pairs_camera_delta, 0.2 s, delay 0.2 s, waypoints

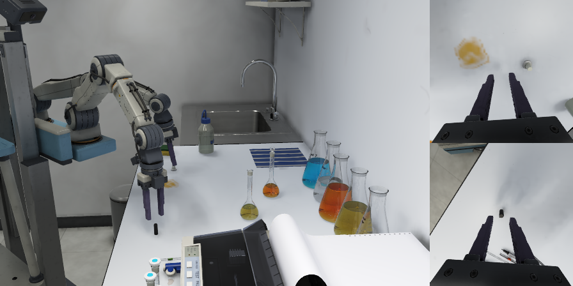R -182 214 1287, 1 95 32, 78 -21 59, 33. L -166 72 1713, 18 92 35, -22 -31 92, 30. Camera 684, -1 -95 -32

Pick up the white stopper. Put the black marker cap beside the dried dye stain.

R: position x=+0 y=+0 z=+0 rotation rx=-0.3 ry=+0.3 rz=+0.2 | L: position x=-11 y=-16 z=+47 rotation rx=+0.0 ry=+0.0 rz=+0.0
